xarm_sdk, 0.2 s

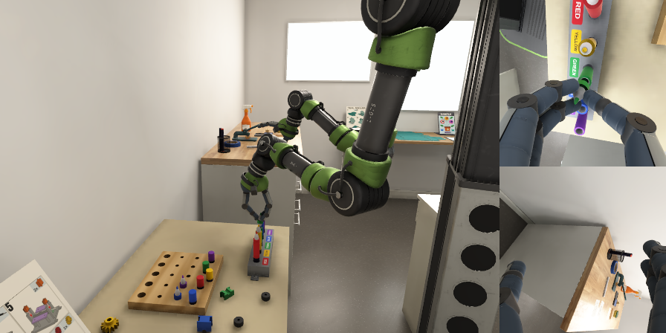R 569 -374 320, 80 -25 -54, 52 -16 84, 126, tips 0 -75 146, 12 74 147, -12 74 147. L 455 -9 146, -13 -5 -99, 95 30 -14, 2, tips 0 9 145, 12 -13 147, -12 -8 146. Base. Camera 73 888 594, 40 -87 -28, -91 -42 0
right.set_servo_cartesian([569.0, -374.1, 320.0, 123.0, -0.1, 72.7])
right.set_gripper_position(850)
right.move_thumb(0.0, -74.9, 145.6)
right.move_index(11.5, 73.7, 146.7)
right.move_middle(-11.5, 73.7, 146.7)
left.set_servo_cartesian([455.3, -9.1, 145.8, -172.1, 0.3, 107.4])
left.set_gripper_position(14)
left.move_thumb(0.0, 8.9, 145.1)
left.move_index(11.5, -12.7, 147.5)
left.move_middle(-11.5, -8.0, 146.3)
base.move(0.0, 0.0, 0.0)

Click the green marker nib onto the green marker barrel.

right.set_servo_cartesian([568.8, -374.4, 320.0, 123.0, -0.1, 72.7])
right.move_index(11.5, 73.6, 146.8)
right.move_middle(-11.5, 73.6, 146.8)
left.set_servo_cartesian([457.3, -8.5, 139.3, -169.9, 2.5, 107.5])
left.set_gripper_position(0)
left.move_thumb(0.0, 4.7, 143.6)
left.move_index(11.5, -6.8, 145.4)
left.move_middle(-11.5, -7.0, 146.0)
